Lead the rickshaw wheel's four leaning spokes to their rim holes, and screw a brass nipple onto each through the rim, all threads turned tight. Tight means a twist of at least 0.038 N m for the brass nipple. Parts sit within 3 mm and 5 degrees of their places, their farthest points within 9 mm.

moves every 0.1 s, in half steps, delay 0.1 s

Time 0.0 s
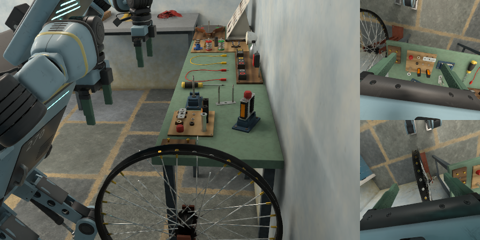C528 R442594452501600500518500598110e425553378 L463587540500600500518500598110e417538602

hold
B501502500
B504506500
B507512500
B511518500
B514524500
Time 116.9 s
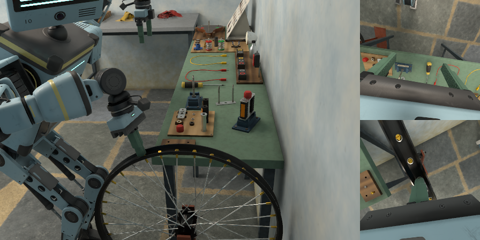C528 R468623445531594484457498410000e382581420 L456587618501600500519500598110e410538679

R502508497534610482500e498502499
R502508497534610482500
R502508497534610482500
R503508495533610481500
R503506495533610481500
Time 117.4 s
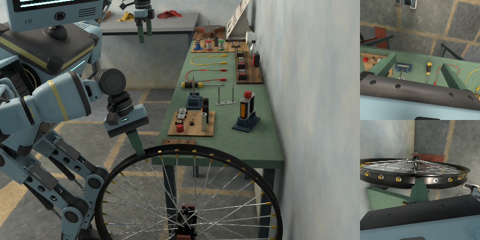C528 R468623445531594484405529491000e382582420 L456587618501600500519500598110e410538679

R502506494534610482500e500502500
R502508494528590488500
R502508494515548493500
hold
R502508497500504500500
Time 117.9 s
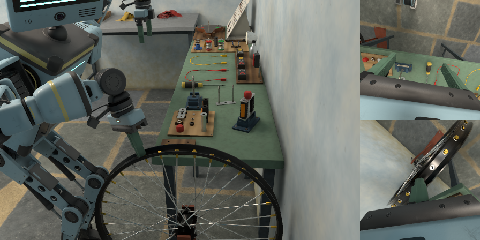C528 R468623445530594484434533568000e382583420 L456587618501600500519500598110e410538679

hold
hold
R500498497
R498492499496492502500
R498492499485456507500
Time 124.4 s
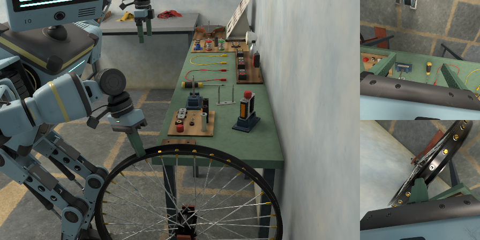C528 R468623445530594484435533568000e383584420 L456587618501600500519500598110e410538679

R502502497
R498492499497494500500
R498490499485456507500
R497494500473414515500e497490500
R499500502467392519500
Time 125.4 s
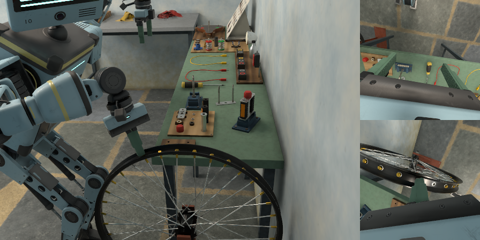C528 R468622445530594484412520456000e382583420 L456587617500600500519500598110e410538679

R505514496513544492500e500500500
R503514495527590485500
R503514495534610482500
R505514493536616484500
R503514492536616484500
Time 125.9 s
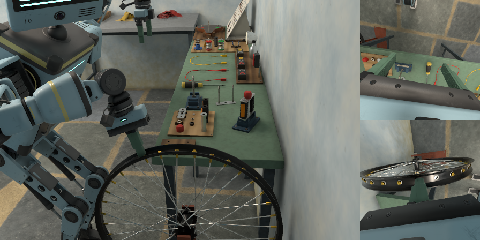C528 R469623446531594484406533510000e382583420 L456587618501600500519500598110e410538679

R501512491533610484500e500504500
R499502494520570489500e496494499
R496492499508528496522
R493480503
R492474504
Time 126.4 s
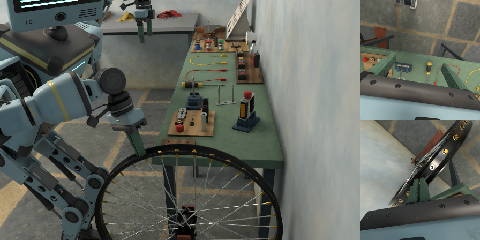C528 R468622445530594484435533568010e382583420 L457587617500600500519500598110e410539679

R494482505
hold
hold
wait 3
R498492503499498502500
R497482508496494502500
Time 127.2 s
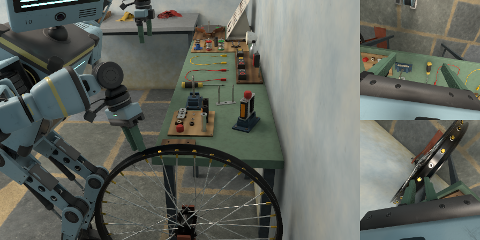C528 R467619446530594484435533568022e382582420 L456587617500600500519500598110e410538679

R499478519485476504500
R500482532473456508500
R504486547461434517500
R510490558454416524500e552472527
R515502569457408531500e559474531
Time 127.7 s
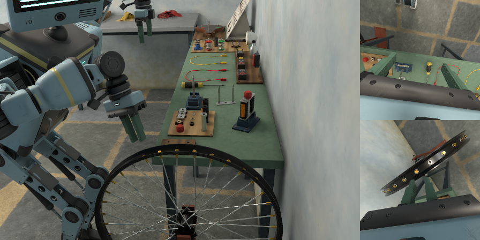C528 R467615452530592475415538537022e388579423 L456587617500600500519500598110e410538679

R519518574467404538500e564480537
R526538582484404545500
R531552585497404547500
R533560589505402545500
R533560589512400542500
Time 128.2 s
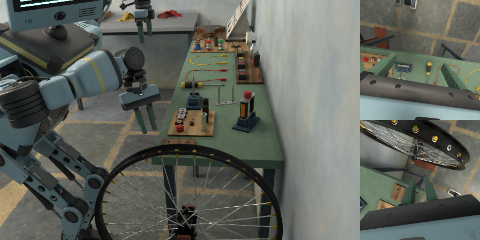C528 R473621473521595476415505448022e405576433 L456587617500600500519499598110e410538679

R531554582516406536500e557524547
R527550573518416527500e548522543
R520548555516436516500e534528531
R515546537511456508500
R507538517507476505500
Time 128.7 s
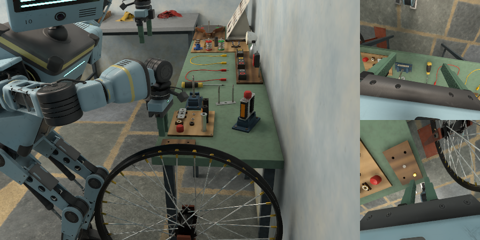C528 R480636494502600497478498402022e420582445 L456587617501600500519500598110e410538679

R503526507
R500514500
R500506500500500500500
hold
hold
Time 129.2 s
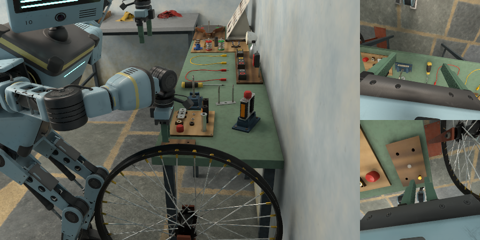C528 R481642496500600500489500401022e422586447 L456587617501600500519500598110e410539679

R498506499
R498514499
R500522500
R499524502
R499522502
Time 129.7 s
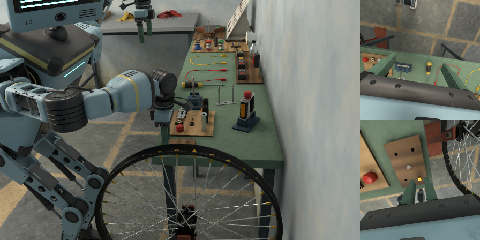C528 R481645496500600500489500401022e422588446 L456587617500600500519500598110e410539679

R500516500
R500510500
hold
hold
R500498500500500500478
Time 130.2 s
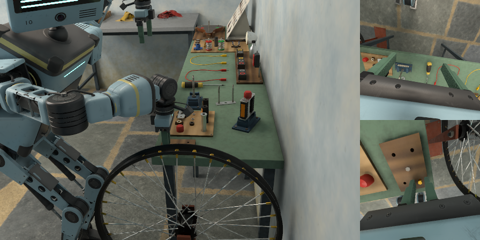C528 R481649497500600500489500401022e422590446 L456587617500600500519500598110e410539679

hold
hold
hold
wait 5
R500492500
R500482500
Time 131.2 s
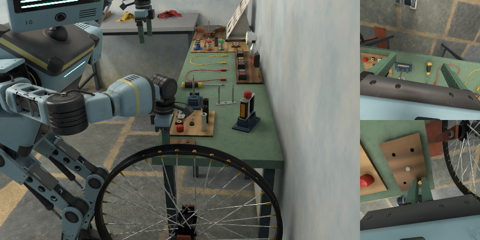C528 R481649497500600500489500401009e422589446 L456587617500600500519500598110e410539679

R500470500
R500466500
R500468500
R500476500
R500486500
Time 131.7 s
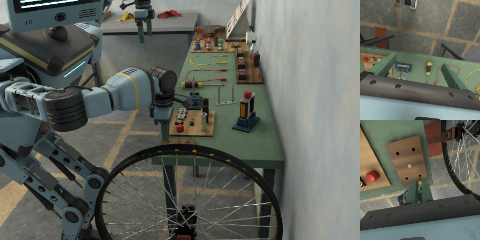C528 R481641497500600500489500401009e422586447 L456587617500600500519500598110e410539679

R500496500
hold
hold
hold
R494496491500492497500
R488490482496482495500
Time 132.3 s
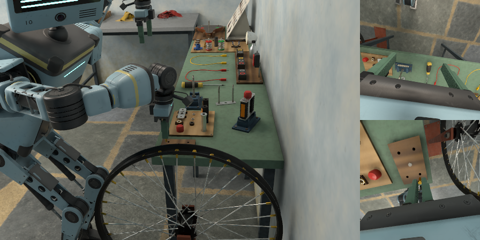C528 R481640497500600500489500401009e422586447 L456587617500600500519500598110e410539679

R478482465491468489500
R467474450487454484500
R453462431481436482500e430476439
R443454417472422481500e412472434
R439450409465416480500
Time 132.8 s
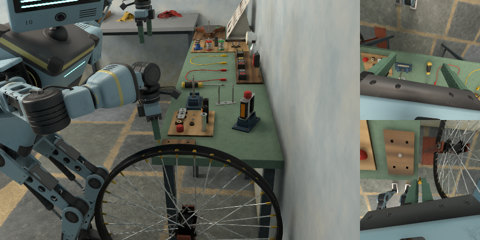C528 R474634485513599492525489404009e411582436 L456587617500600500519500598110e410538679

R437452408461416483500
R441454410463420484500
R446464416470428484500
R459478425485440483500
R471490436499450480500
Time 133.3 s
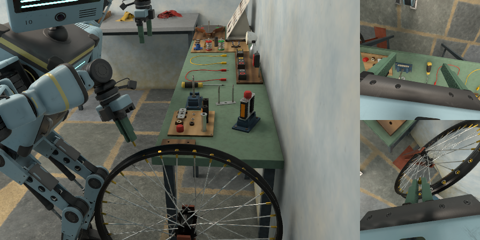C528 R458621461542589481576454454009e379582419 L456587617500600500519500598110e410539679

R480498445508460479500
R484502453512468479500
R494508464510476482500
R504516476507484486500
R512522489503492492500
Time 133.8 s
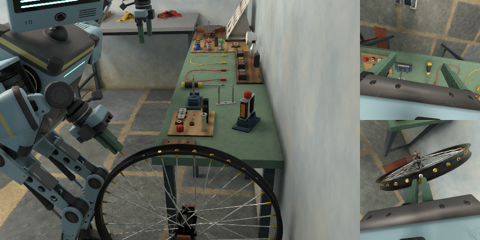C528 R452621447561579503578441479009e349592416 L456587617500600500519500598110e410539679

R515520496
R512512501
hold
hold
hold
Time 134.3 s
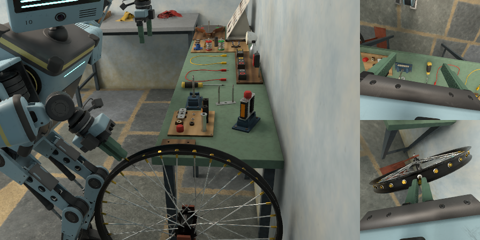C528 R455624446563577506577439481009e348592416 L456587617500600500519500598110e410539679

R502504501
R505506503
R505506503
R503506500
R502506497
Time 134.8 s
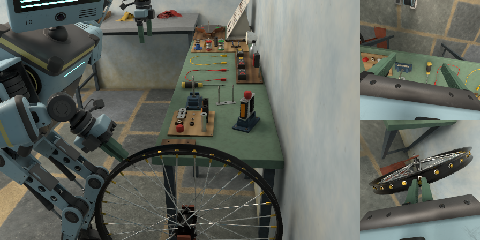C528 R456625446563577506577439481009e349592416 L456587617500600500519500598110e410539679

R502504497
R503504500
R503504500
R504504501
R504506501
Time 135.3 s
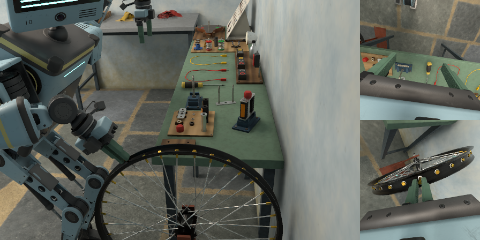C528 R456627446563577506577439481009e349592416 L456587617500600500519500598110e410539679

R504504501
hold
hold
hold
R503504500
R506508502
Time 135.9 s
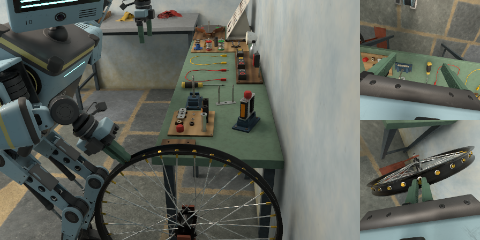C528 R457627446563577506577439481009e350592416 L456587617500600500519500598110e410539679

R509512501
R509510501500500500510
R504506501500500500506
hold
hold
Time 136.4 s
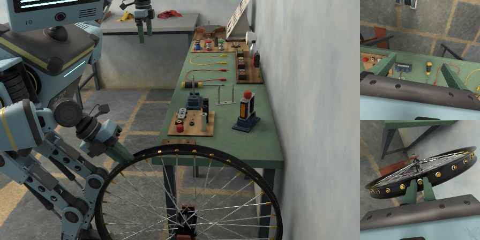C528 R459629446563577506577439481015e351592416 L456587617500600500519500598110e410539679

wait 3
R494494498
R488486496500500500484
R490488498
hold
hold
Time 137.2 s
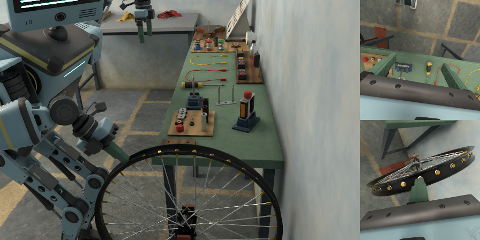C528 R457627446563577506577439481000e350592416 L456587617500600500519500598110e410539679

R502500501496494499500
R502498501475470495500
R500498500454442490500
R500500500440430488500
R502500501436430487500
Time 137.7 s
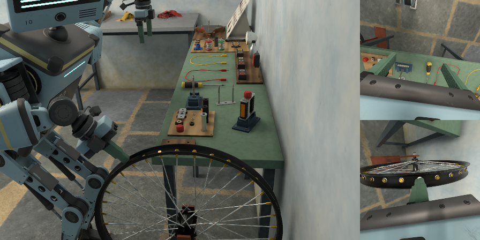C528 R457627446565575507573435518000e349592416 L456587617500600500519500598110e410539679

R502500501436430487500
R500500500436430487500
R500498500433432488500
R502498501433434488500
R500500503433434488500
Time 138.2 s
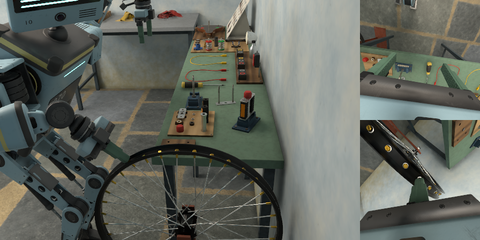C528 R457627446571570505530463588000e346593417 L456587617500600500519500598110e410539679

R500500500430434488500
R500500500430436488500
R502500501435442489500
R509506501459462493500
R513510502491492499500
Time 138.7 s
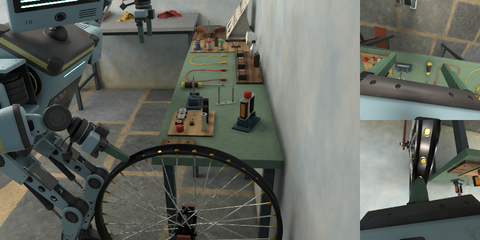C528 R458627447576565505475522594000e343593417 L456587617500600500519500598110e410539679

R510510500532530503500
R507508500567560505500
R507508500584574505500
R506508502587576504500
R506508502589576506500
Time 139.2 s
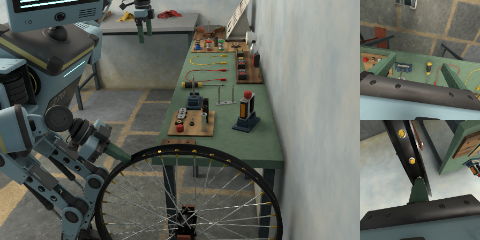C528 R459628446576565504515477596000e344593417 L456587617501600500519500598110e410539679

R508508503589576506500
R507506505590576504500
R507508505590576504500
R507508505589576506500
R507508505589576506500
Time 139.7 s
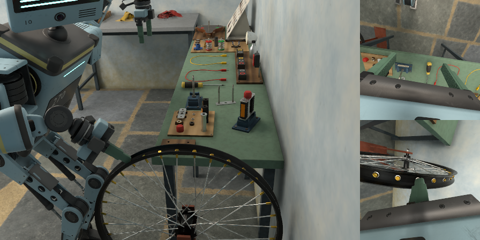C528 R459628446576565504562425523000e344593417 L456587617501600500519500598110e410539679

R507508507589576506500
R507506507590576504500
R507506507590576504500
R507506507590576504500
R508508506590576504500
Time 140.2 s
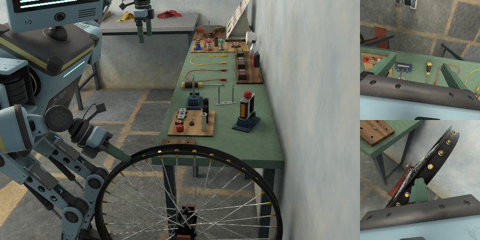C528 R459628446576565504546451426000e344592417 L456587617501600500519500598110e410539679

R507508505590576504500
R507508505589576506500
R507508505589574506500e508502499
R507508507589574506500e506510499 Le502500501
R507506507589576506500
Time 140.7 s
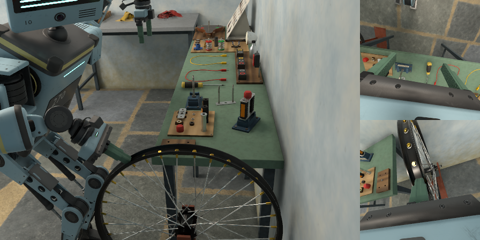C528 R458628446576565504483526405000e344592417 L456587617501600500519500598110e410539679

R508506506599586505500
R508506506599586505500
R508506503591578505500
R507508505590576504500
R507508505590576504500
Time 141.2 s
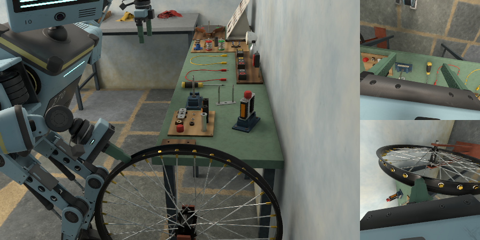C528 R459628446576565504436575483000e345593417 L456587617501600500519500598110e411539679

R505506506589576506500
R507506507587574504500
R507504507564552503500
R508506506529522501500
hold
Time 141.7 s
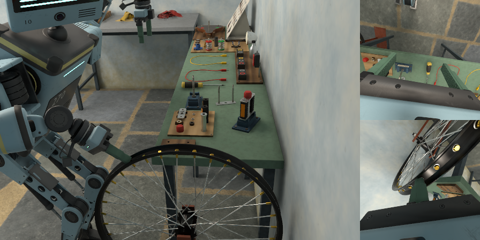C528 R459628446576565504449555565000e344593417 L456587617501600500519500598110e410539679

hold
R499500504
R495496504497494500500
R495496504467468499500
R497496500433442498500
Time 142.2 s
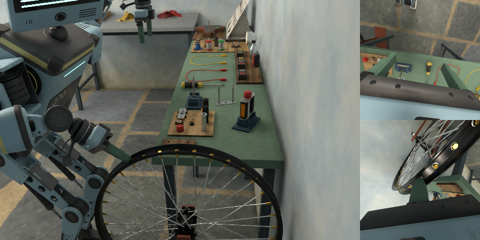C528 R458627447576565505446558561000e344593417 L456587618500600500519500598110e410539679

R498498499417428496500
R500500500414424494500
R500500500414424494500
R500500500414424494500
R500500500416426495500
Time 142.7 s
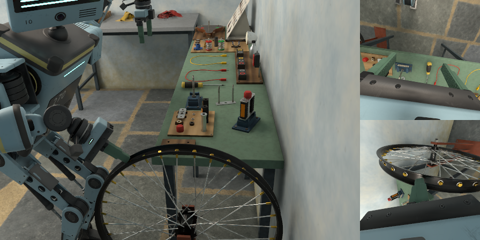C528 R458627447576565505440572465000e343593417 L456587617500600500519500598110e410539679

R498500499415426497500
R500500500413424496500
R500500500414424494500
R500500500414424494500
R500500500414426494500
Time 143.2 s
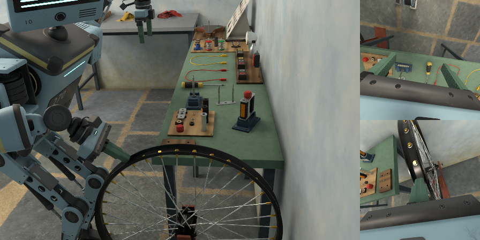C528 R458627447576565505494514401000e343593417 L456587617500600500519500598110e410539679

R500500500416426495500
R500500500415426497500
R501500498413424496500
R500500500414424494500e500506500
R500500500416426495500
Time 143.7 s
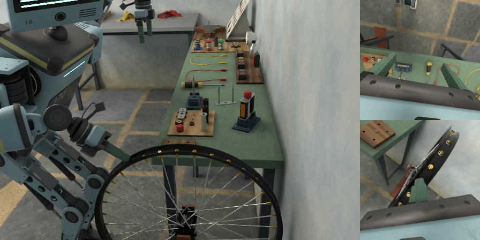C528 R458627447576565505550447431000e344592417 L456587617500600500519500598110e411539679

R500500500415426497500
R500500500413424496500
R500502500414424494500
R500500500416424495500
R500500500415426497500
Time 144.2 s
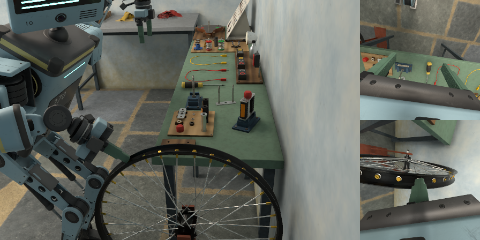C528 R458627447576565505558429540000e343593417 L456587617501600500519500598110e410539679

R500500500415426497500
R500500500416424495500
R500500500416424495500
R498500499414426494500
R500500500414426494500
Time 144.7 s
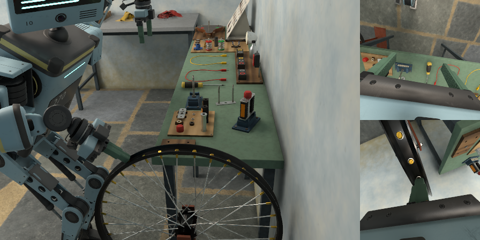C528 R458627447576565505502489599000e343592417 L456587617500600500519500598110e410539679

R506504499439448497500
R512510501474478499500
R512510501520518502500
R509506501561552503500
R507506500580570504500
